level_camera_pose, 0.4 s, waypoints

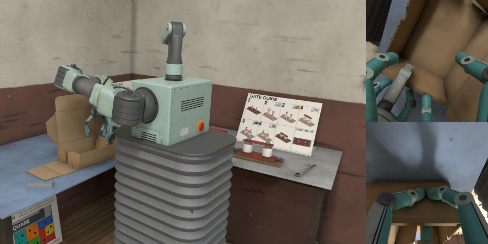R -307 549 1560, -20 94 -28, 43 -17 -89, 16, tips 0 -13 144, 11 3 143, -20 11 146. L -364 486 1537, -2 98 -21, -91 -11 -39, 98, tips 0 58 147, 50 -29 147, -48 -29 146. Base. Camera 590, 1 25 97, 100 -6 0
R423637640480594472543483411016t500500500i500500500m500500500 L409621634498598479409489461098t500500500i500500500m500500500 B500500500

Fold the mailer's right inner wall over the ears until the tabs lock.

R423637640480594472543483411012t500522485i474488480m536480473 L409625633498597475409488461103m493498502
